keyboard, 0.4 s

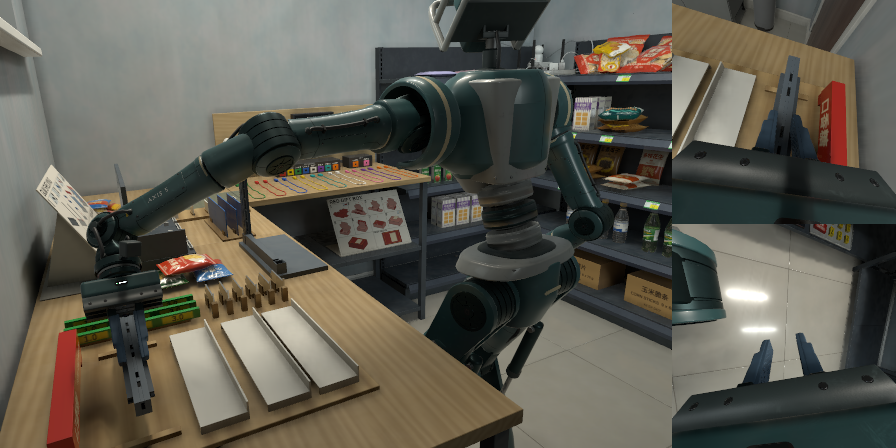R 392 721 1402, -42 87 25, -60 -47 64, 34. L -314 376 629, 31 70 -64, -89 -2 -46, 19. Base. Camera 1274, -1 28 96, 100 4 0

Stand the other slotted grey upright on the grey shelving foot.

L> r18 w1 e1 x19
